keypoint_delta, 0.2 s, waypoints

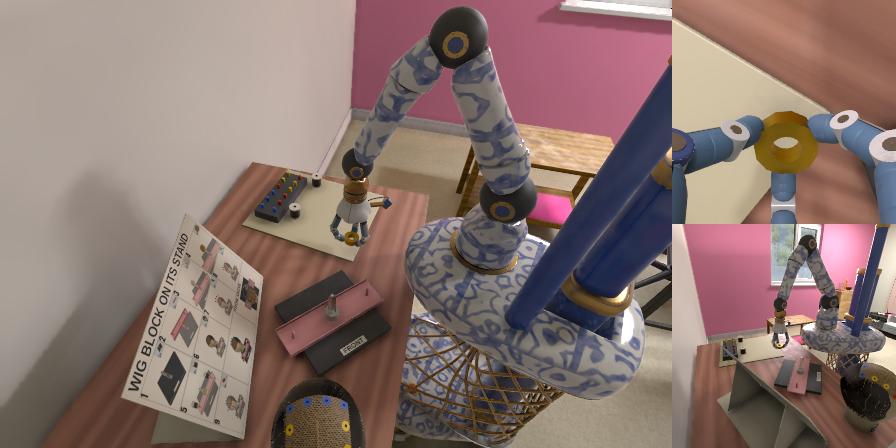R 60 758 697, 0 100 1, -35 0 -94, 33, tips 0 -23 145, 22 13 146, -22 12 146. Base. Camera 823, 2 71 70, 100 -2 0

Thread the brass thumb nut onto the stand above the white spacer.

R493486475486501486518500508t500527485i465480475m533481477 B500500500
